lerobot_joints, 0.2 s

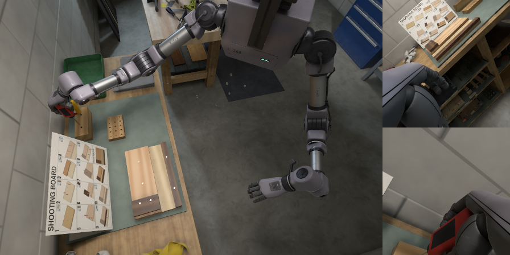R joints 41 39 51 2 -69 43, 546 -724 256, 0 -5 -100, 44 -90 4, 35, tips 3 21 123, 22 68 125, 5 73 126, -13 75 122, -32 65 110. L joints 15 27 85 -121 84 117, 488 250 161, 0 0 -100, -47 88 0, 88, tips 15 5 124, 25 -98 126, 5 -98 125, -15 -99 122, -38 -94 107. Torso joints 779. Base. Camera 832 33 1109, -46 -18 -87, -40 92 2
{"right_j1.pos": 40.8, "right_j2.pos": 39.4, "right_j3.pos": 51.4, "right_j4.pos": 2.0, "right_j5.pos": -69.4, "right_j6.pos": 43.1, "right_grip.pos": 36, "right_thumb_x.pos": 2.7, "right_thumb_y.pos": 20.7, "right_thumb_z.pos": 122.8, "right_index_x.pos": 22.3, "right_index_y.pos": 67.9, "right_index_z.pos": 125.2, "right_middle_x.pos": 5.0, "right_middle_y.pos": 72.6, "right_middle_z.pos": 125.7, "right_ring_x.pos": -13.3, "right_ring_y.pos": 74.8, "right_ring_z.pos": 121.8, "right_little_x.pos": -31.9, "right_little_y.pos": 65.5, "right_little_z.pos": 109.7, "left_j1.pos": 15.0, "left_j2.pos": 26.5, "left_j3.pos": 85.1, "left_j4.pos": -120.8, "left_j5.pos": 83.8, "left_j6.pos": 117.0, "left_grip.pos": 92, "left_thumb_x.pos": 14.8, "left_thumb_y.pos": 4.9, "left_thumb_z.pos": 124.2, "left_index_x.pos": 25.2, "left_index_y.pos": -98.1, "left_index_z.pos": 125.6, "left_middle_x.pos": 5.0, "left_middle_y.pos": -98.3, "left_middle_z.pos": 125.3, "left_ring_x.pos": -15.4, "left_ring_y.pos": -98.9, "left_ring_z.pos": 121.7, "left_little_x.pos": -37.9, "left_little_y.pos": -93.6, "left_little_z.pos": 107.3, "t1.pos": 779.4, "forward.pos": 0.0, "left.pos": 0.0, "turn_left.pos": 0.0}

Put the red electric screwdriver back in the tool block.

{"right_j1.pos": 40.4, "right_j2.pos": 39.2, "right_j3.pos": 51.4, "right_j4.pos": 1.6, "right_j5.pos": -69.0, "right_j6.pos": 43.5, "right_grip.pos": 21, "right_thumb_x.pos": 10.9, "right_thumb_y.pos": 57.6, "right_thumb_z.pos": 111.0, "right_index_x.pos": 20.5, "right_index_y.pos": 48.6, "right_index_z.pos": 119.0, "right_middle_x.pos": 5.0, "right_middle_y.pos": 59.3, "right_middle_z.pos": 122.0, "right_ring_x.pos": -12.7, "right_ring_y.pos": 69.1, "right_ring_z.pos": 120.9, "right_little_x.pos": -31.4, "right_little_y.pos": 65.6, "right_little_z.pos": 109.7, "left_j1.pos": 15.0, "left_j2.pos": 26.5, "left_j3.pos": 85.1, "left_j4.pos": -120.8, "left_j5.pos": 83.8, "left_j6.pos": 117.0, "left_grip.pos": 92, "left_thumb_x.pos": 15.4, "left_thumb_y.pos": 4.3, "left_thumb_z.pos": 124.6, "left_index_x.pos": 24.8, "left_index_y.pos": -97.6, "left_index_z.pos": 125.6, "left_middle_x.pos": 5.0, "left_middle_y.pos": -98.4, "left_middle_z.pos": 125.7, "left_ring_x.pos": -15.0, "left_ring_y.pos": -98.5, "left_ring_z.pos": 121.7, "left_little_x.pos": -38.6, "left_little_y.pos": -96.2, "left_little_z.pos": 105.9, "t1.pos": 779.4, "forward.pos": 0.0, "left.pos": 0.1, "turn_left.pos": 0.0}
